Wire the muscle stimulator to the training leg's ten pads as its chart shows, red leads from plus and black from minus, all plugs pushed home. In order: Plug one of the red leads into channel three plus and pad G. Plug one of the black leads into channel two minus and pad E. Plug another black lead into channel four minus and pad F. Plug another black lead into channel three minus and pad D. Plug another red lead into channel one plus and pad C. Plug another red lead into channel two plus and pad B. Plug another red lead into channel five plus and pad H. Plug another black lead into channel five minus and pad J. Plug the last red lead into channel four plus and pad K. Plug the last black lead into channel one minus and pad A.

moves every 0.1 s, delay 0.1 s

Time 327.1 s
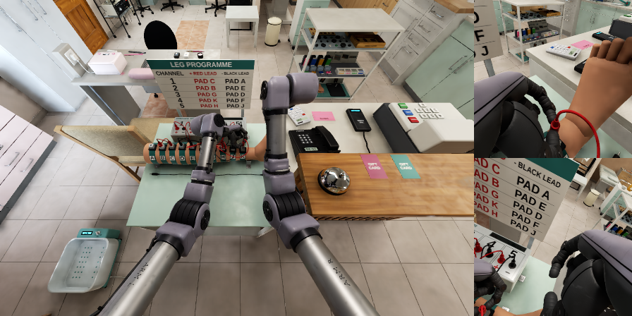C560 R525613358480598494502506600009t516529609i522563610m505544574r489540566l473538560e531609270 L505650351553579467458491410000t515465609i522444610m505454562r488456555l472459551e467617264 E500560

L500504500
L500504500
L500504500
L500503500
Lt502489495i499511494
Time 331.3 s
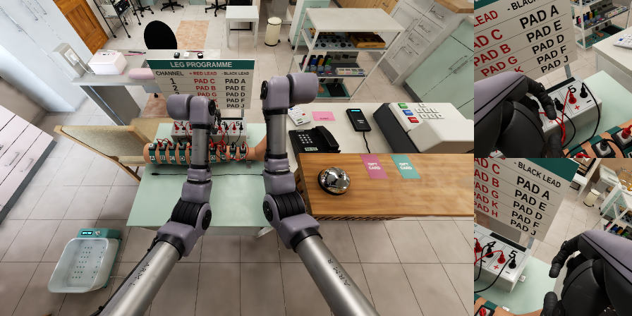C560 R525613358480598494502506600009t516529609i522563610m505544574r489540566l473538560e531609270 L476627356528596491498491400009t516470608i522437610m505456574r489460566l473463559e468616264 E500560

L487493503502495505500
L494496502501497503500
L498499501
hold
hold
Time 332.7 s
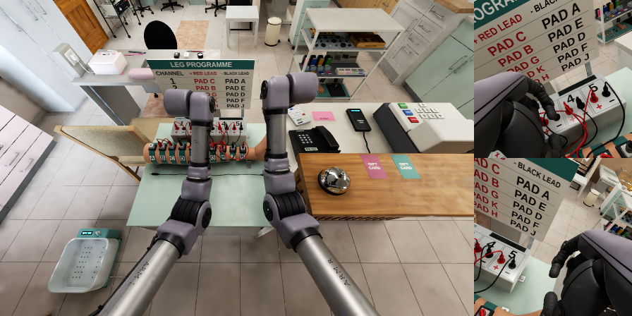C560 R525613359480598494502506600009t516529609i522563610m505544574r489540566l473538560e531609271 L470624357520598496507494400009t516470608i522437610m505456574r489460566l473463559e468615265 E500560

B482523500
B473534500
B467542500
B464546500
B463546500
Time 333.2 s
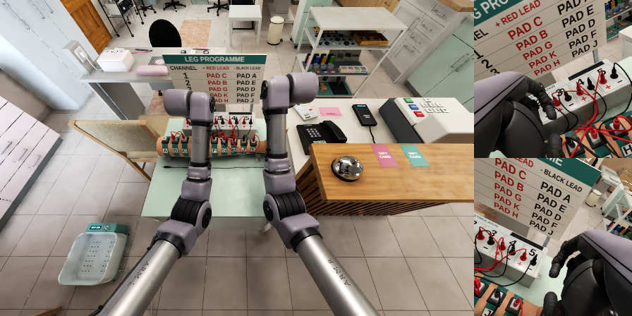C560 R524615361480598495505507600009t516529609i522563610m505544574r489540566l473538560e529611275 L468626362520598495504494400009t516470608i522437610m505456574r489460566l473463559e466617272 E500560

B465544500
B471538500
B478528500
B488516500
hold
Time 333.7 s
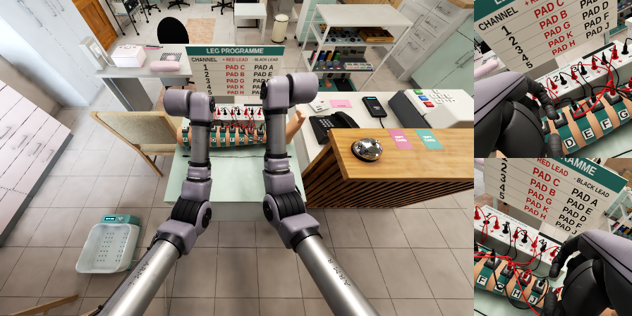C560 R530615362480598495505506600009t516529609i522563610m505544574r489540566l473538560e534611275 L474626362520598495504494400009t516470608i522437610m505456574r489460566l473463559e471617272 E500560

hold
hold
hold
hold
R507507499500501498500 L493505498500499502500t500502500i500498500
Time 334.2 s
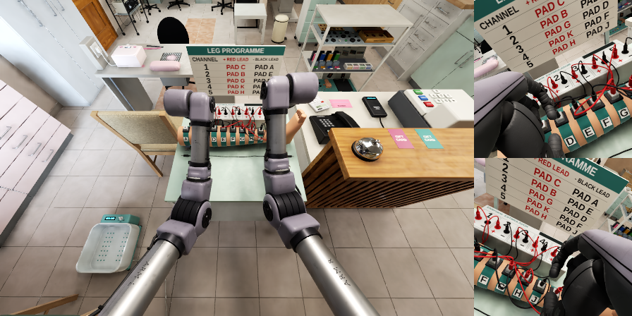C560 R527614363480598495505506600009t516529609i522563610m505544574r489540566l473538560e531610275 L471625363520598495505494400009t516470608i522437610m505456574r489460566l473463559e467616271 E500560

R514516497501502495500 L486512495501498505500t500506500i501495500
R522525495501503492500 L479519492501497507500t500509502i501492500
R526529494501504491500 L475521491501496509500t500508499i501490500
R530533494501505490500 L471524490501495511500t500511502i501489502
R532536494501505489500 L469526489501495511500t500511506i501489507
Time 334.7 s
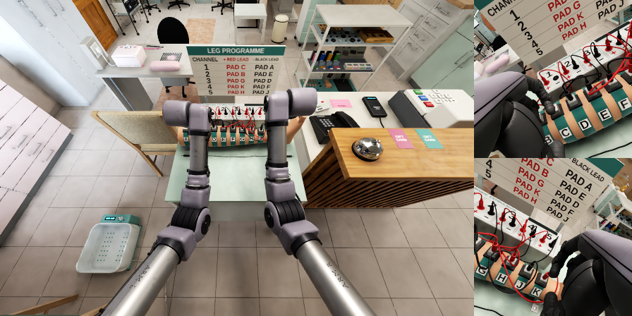C560 R537625361491600497510504599009t516529609i522563610m505544574r489540566l473538560e532616271 L461633360509600497510496401023t516479608i523427610m505456574r489460566l473463559e466621267 E500560

R533537494502505488500 L467528488501495512500t500512511i501491510
R532538494502505488500 L467528489501495512500t499512513i500492512
R532539494502505487500 L469530489501495512500t500509509i501492509
R532539494501505487500 L469530490502495513500t500509505i501491505
R530540495501505486500 L470532491502495514500i501493501
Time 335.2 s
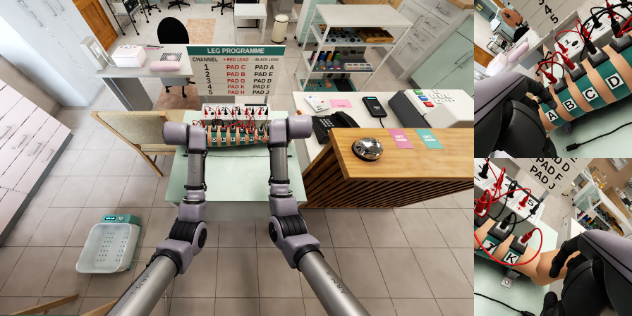C560 R555645358512599500520498598009t516529609i522563610m505544574r489540566l473538560e537628263 L444648354488599499520502402049t515497623i524410625m505456574r489460566l473463559e463631259 E500560

R528541497502504485500 L473534493501496515500
R522542499502503484500 L478536496501497516500t500502500i500498500
R518542501501502483500 L483537499501498517500
R511535502501501485500 L489533501501499515500
R506528503501500488500 L494527503501500513500
